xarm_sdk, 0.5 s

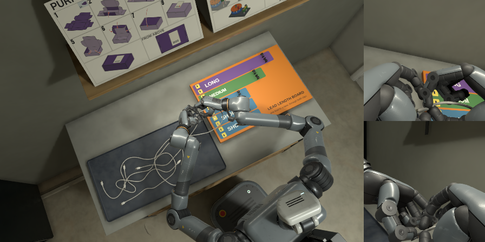R 629 -51 160, 16 69 -70, 88 22 42, 0, tips 17 33 108, 24 49 109, 6 44 64, -14 42 56. L 623 -51 153, -17 -78 -61, -98 4 21, 9, tips 17 -29 108, 26 -64 109, 6 -44 75, -13 -40 66. Base. Camera 281 225 1508, 26 -14 -96, -61 -79 -5
right.set_servo_cartesian([628.7, -50.9, 159.9, 148.8, -34.9, 123.4])
right.set_gripper_position(0)
right.move_thumb(16.6, 33.2, 107.8)
right.move_index(24.1, 49.2, 109.3)
right.move_middle(5.6, 44.0, 63.7)
right.move_ring(-13.5, 42.3, 56.4)
left.set_servo_cartesian([623.3, -50.6, 153.1, 160.6, -49.9, -77.5])
left.set_gripper_position(80)
left.move_thumb(17.0, -28.6, 107.9)
left.move_index(25.5, -64.3, 108.6)
left.move_middle(5.6, -44.0, 74.7)
left.move_ring(-13.1, -40.3, 66.4)
base.move(0.0, 0.0, 0.0)

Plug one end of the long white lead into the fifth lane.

right.set_servo_cartesian([625.1, -71.3, 155.3, 148.8, -34.9, 123.3])
right.set_gripper_position(1)
right.move_thumb(20.1, 51.3, 98.6)
right.move_index(23.1, 33.0, 96.6)
right.move_middle(5.6, 44.0, 63.4)
right.move_ring(-13.4, 42.4, 56.3)
left.set_servo_cartesian([629.0, -21.1, 177.0, 160.7, -49.9, -77.5])
left.set_gripper_position(81)
left.move_thumb(17.0, -28.8, 107.9)
left.move_index(25.6, -64.5, 108.6)
left.move_middle(5.6, -43.9, 74.0)
left.move_ring(-13.1, -40.3, 66.7)
